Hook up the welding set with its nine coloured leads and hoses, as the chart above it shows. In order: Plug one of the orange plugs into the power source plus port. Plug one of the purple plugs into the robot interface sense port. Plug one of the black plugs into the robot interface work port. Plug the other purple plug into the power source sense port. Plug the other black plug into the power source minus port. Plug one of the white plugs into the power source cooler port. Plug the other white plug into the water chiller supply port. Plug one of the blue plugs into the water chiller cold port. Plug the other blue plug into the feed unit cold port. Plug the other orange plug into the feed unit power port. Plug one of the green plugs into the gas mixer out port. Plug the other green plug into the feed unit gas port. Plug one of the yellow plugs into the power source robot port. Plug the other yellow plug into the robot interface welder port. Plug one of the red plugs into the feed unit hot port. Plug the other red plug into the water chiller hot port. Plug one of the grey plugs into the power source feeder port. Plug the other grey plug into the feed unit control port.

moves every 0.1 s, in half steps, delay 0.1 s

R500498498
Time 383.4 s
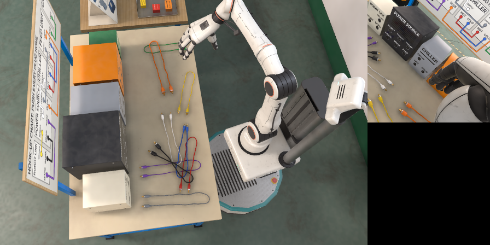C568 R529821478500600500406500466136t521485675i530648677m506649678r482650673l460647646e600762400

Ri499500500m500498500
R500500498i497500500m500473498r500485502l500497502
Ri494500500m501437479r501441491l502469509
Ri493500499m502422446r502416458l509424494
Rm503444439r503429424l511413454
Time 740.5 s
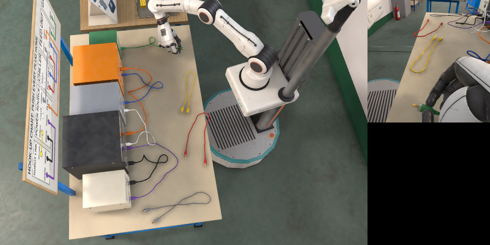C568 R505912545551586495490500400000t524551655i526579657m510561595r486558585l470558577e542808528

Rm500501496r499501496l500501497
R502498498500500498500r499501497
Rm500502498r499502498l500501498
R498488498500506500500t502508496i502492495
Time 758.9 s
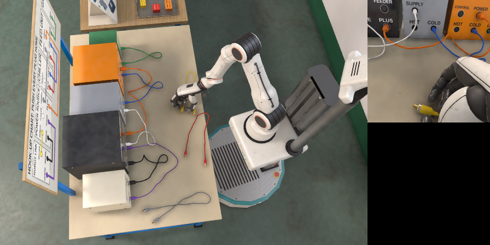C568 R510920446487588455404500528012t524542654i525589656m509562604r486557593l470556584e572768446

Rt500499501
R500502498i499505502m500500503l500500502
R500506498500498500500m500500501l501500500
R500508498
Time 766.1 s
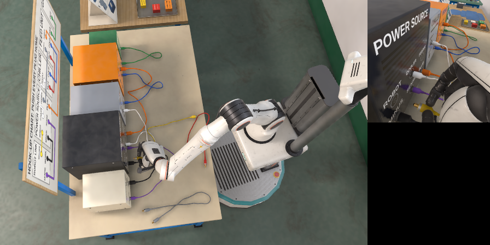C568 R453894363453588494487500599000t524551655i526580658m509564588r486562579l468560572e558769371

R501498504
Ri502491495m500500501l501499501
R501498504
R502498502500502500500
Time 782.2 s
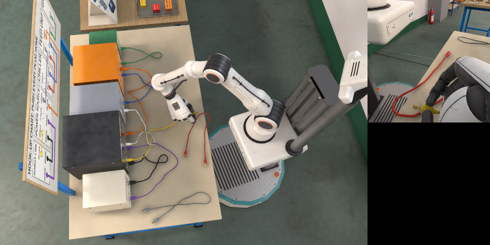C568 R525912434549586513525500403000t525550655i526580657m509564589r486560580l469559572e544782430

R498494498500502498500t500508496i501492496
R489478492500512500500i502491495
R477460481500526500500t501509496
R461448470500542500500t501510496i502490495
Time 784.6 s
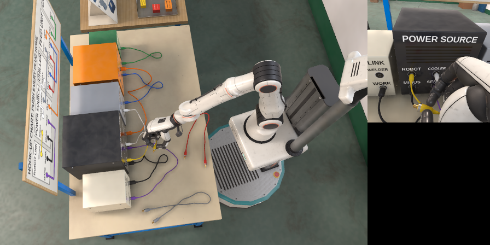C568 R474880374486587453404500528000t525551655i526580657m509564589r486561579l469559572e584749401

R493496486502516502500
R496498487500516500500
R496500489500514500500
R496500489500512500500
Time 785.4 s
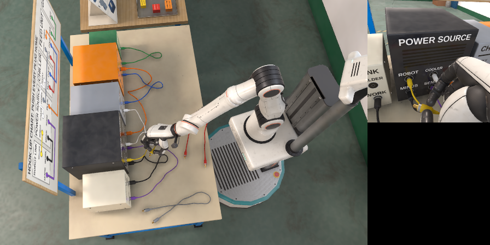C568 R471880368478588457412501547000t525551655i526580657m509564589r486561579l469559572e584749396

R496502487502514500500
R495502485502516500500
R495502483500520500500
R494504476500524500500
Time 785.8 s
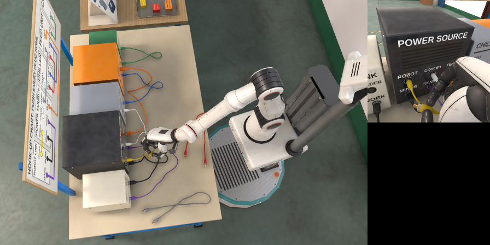C568 R470881364472588460418500557000t525551655i526580657m509564589r486561579l469559572e583750394

R494506470500528500500
R493508466502532500500
R492512460502538498500
R489514451500544498500
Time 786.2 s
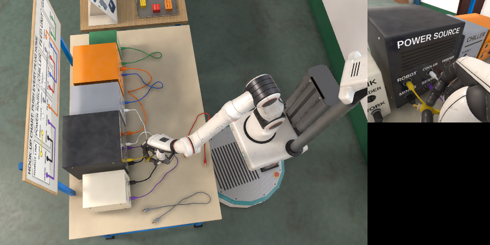C568 R467882358464588468432500574000t525551655i526580657m509564589r486561579l469559572e580752388

R487520442500552500500
R484524438502558500500t501519490i504481488
R484530438502556498500
R483534442500550498500
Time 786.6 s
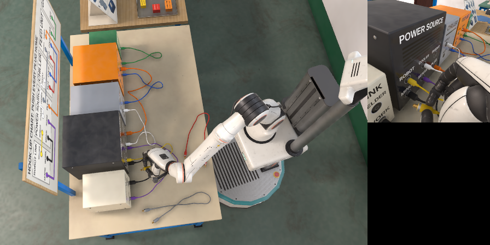C568 R464887346455588484467500594000t525551655i526580657m509564589r486561579l469559572e570760373

R474534454500534500500
R466530467500516500500
R473516484
R489504496498500502500
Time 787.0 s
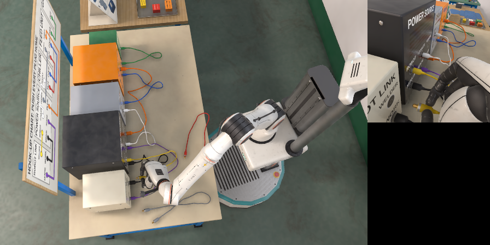C568 R458894337454589495488499599000t525551655i526580657m509564589r486561579l469559572e559774360

hold
Rt500514492i503485491l500501500
Rt499510495i502489494m500501498r499501498l500501499
Rt499508496i501491495m500500499r499501499
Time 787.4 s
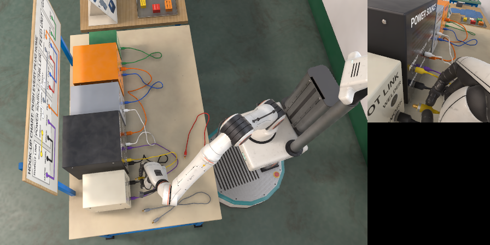C568 R457894337453588494487500599000t525551655i527580657m509564589r486561579l469560572e558775359

R499498504l501500500
R499496506m500500501
hold
hold
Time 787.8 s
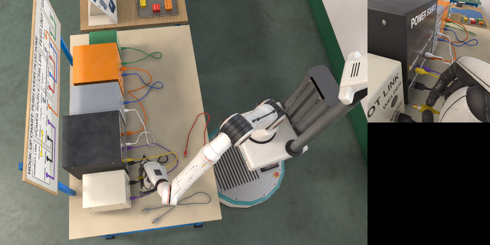C568 R457894337453588494487500599000t524551655i526580657m509564588r485562579l469560571e558775359

hold
R477500493500506498500
R456500485500512498500
R458502487t500510495i502489494m500499501r500499500
R472500496t501512494i503487493
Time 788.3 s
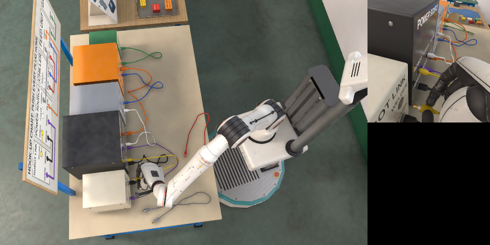C568 R452894336454589496492500600000t524551655i526580657m509565588r485562579l469560571e555780357

R487496502t501514493i503485491
Ri503486492
Rt500509495i501490494m500501499r500501499
Rt500508496i501491495
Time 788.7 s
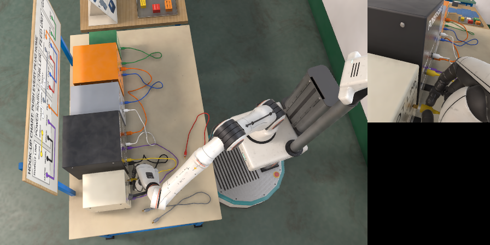C568 R448894335454589497493500600000t524551655i526580657m509564589r485561579l469560571e553783357

hold
Rr499500500
R502498500
hold
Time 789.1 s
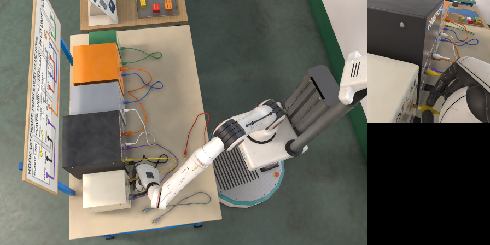C568 R448894335454589497492500600001t524550655i526580657m509565588r486562579l469560571e553782357

hold
hold
R502498502499498504500
R500498502498494508500
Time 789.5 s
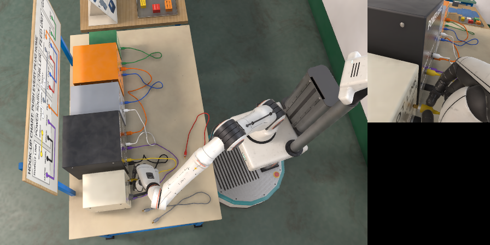C568 R448894335454588496492500600001t524550655i526580657m509565588r485561579l469560572e553782357

R496496501
R494496501t501510495i502490494m500499501
Ri502489494
Rt501512494i502488493
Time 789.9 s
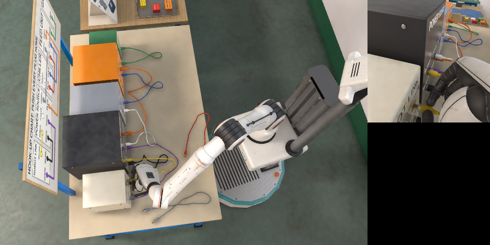C568 R447894335451587495490500599000t524550655i526580657m509564589r485561579l469560572e553782357

R500498502t501509496i502490495
Ri502491495m500501499
Rt501510495i502489494
R498498500t501513494i502487493
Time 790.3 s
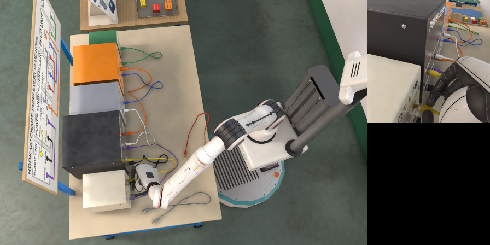C568 R447894335451587495490500599000t524550655i526580657m509564589r485561579l469560572e553782357

R494496499t502515493i503485491
R491496496t502516492i504484490m500499501
R489496496t502518491i504482489
R489494496t502519490i503480488
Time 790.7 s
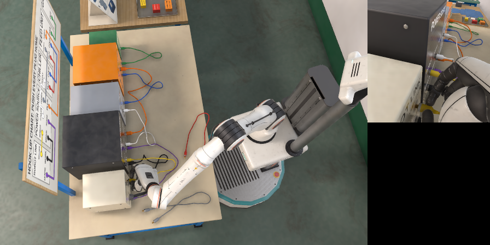C568 R446894335451587495490500600000t524551655i529581657m509564589r485561579l469560572e553783357

R489494494
R488498498
R486496497
hold
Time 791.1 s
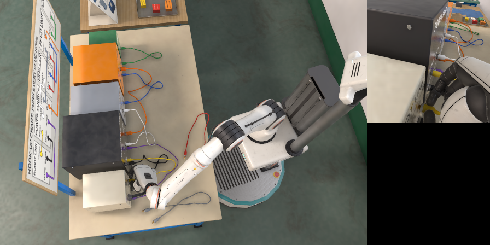C568 R444894334451587495490500600000t521552654i526581658m509564589r485561579l469560572e552784357

Rt506518491
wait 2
R498496498t503509496i502489494
R500496498t499500500i500499500l500500501
Rt500499500i500501500l500500501
R502496498t500498500i500502500l501500500
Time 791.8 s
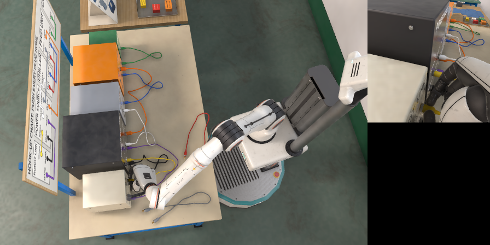C568 R444894334451587495490500600000t521552654i526581658m509564589r485561579l468560572e552784357

Rt500497500i500502500l501500500
R504496501t500496500i500502500
R505488503t501492500i499509499m500499506r501497504l501497503
R513480505t503494500i499510498m500499508r501498504l501498503
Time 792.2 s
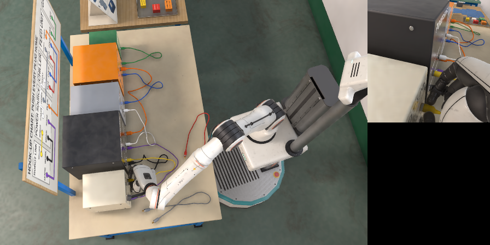C568 R444893333451587495490500599005t521548654i525585658m509564589r485561579l468560572e552784357

R534474513500496498500i499506499m500499508r501497509l501498506
R553472519501494494500i500501500m499500509r500499505l501499504
R551472518i500498500m499499508l502497505
R538478512r500498505l501497505
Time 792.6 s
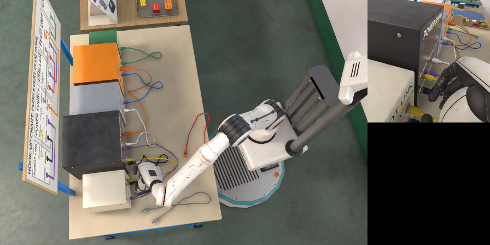C568 R452888336453588494487500599013t524543654i525592657m509562601r486558587l469557578e557776359

R521488506500500498500m500500503
hold
Rr500501502l500501502
Rr500501502
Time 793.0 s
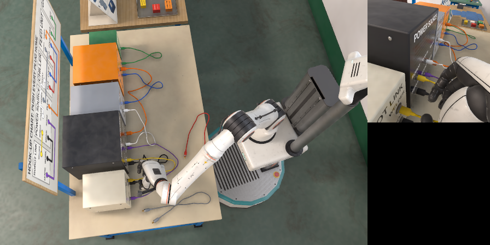C568 R456886336453588493487500599013t524543654i525592657m509562605r486556592l470554583e560772361

R504496503
R517484505l501501501
R533474507
R539470508
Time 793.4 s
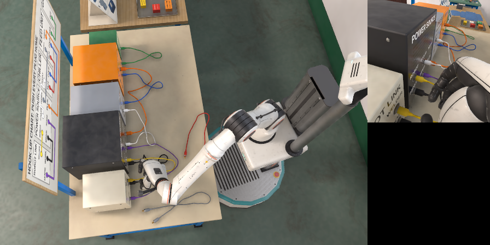C568 R458884337453588494487500599013t524543654i525592657m509562605r486557594l470555584e561771361

R533474507
R519484506
hold
hold
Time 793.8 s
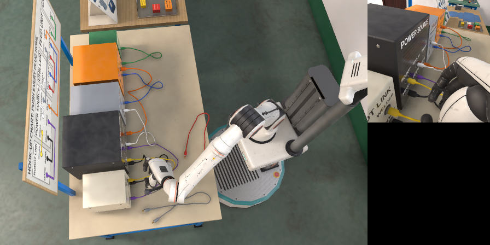C568 R464880337453588493487500599013t524543654i525592657m509562605r486557594l470556585e567766364

hold
B499501500
B493507500
R502498502 B482517500
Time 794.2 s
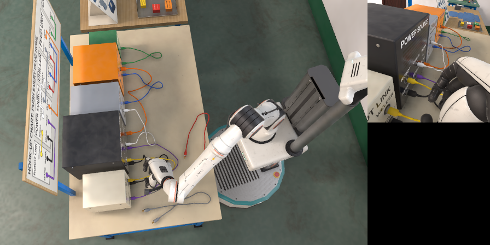C568 R464880337454588494487500599013t524543654i525592657m509562605r486557594l470556585e567766364

B472527500
B467532500
B469530500
B477523500
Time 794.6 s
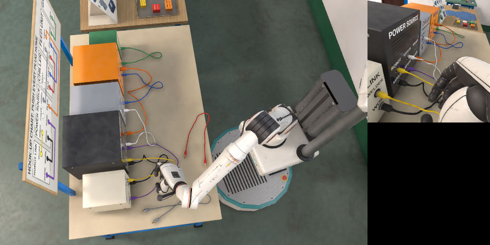C568 R477880331454588493487500599013t524543654i525592657m509562605r486557594l470556585e580766358

B489512500
hold
hold
hold
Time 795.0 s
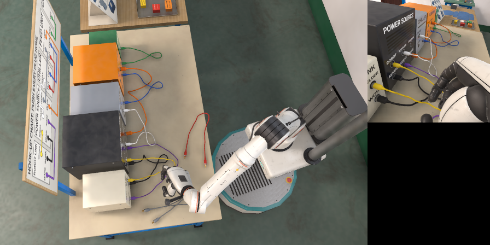C568 R485880328453588494487500599013t524543654i525592657m509562605r486557594l470556585e588766354

hold
hold
hold
hold
R507502518500488500500
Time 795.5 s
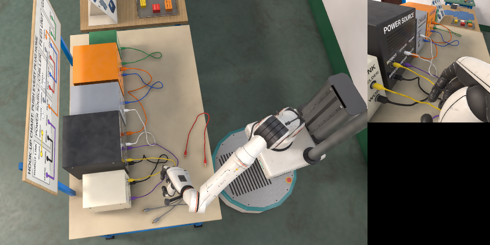C568 R485880327454588494487500599013t524543654i525592657m509562605r486557594l470556585e588766354

R513508535500476500500
R523512558500462500500
R528518573498452500500
R533520578498452500500
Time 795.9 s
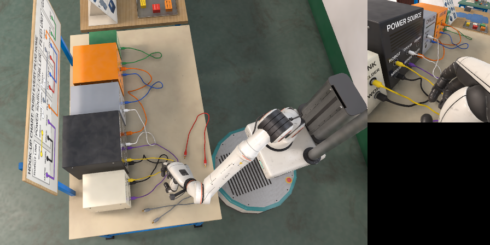C568 R487882333455588487470499595013t524543654i525592657m509562605r486557594l470556585e592761360

R534520576500456500500
R531518567500462502500
R529518561500466502500
R524516552500470500500
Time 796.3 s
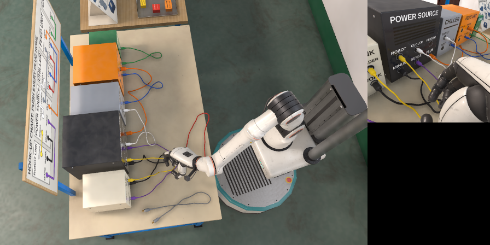C568 R494887348462588472440500580013t524543654i525592657m509562605r486557594l470556585e599753373

R521514547500474500500
R518512542498478500500
R518514540498478500500
R517512538500480500500
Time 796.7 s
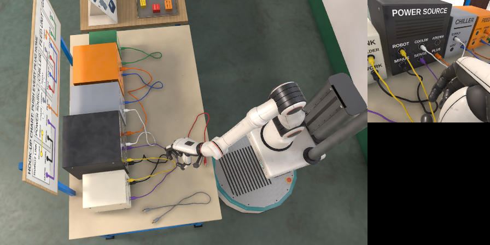C568 R499891358469588465425500566013t524543654i525592657m509562605r486557594l470556585e602751381

R515512536500480500500
R516512534500480502500
R516514534500480502500
R516514534500480500500
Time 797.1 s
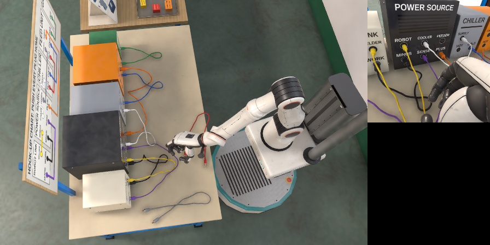C568 R503894365475588461415500553013t524543654i525592657m509562605r486557594l470556585e601751386

R517514536498478500500
R519516538498478500500
R518520540500476500500
R520524543500472500500
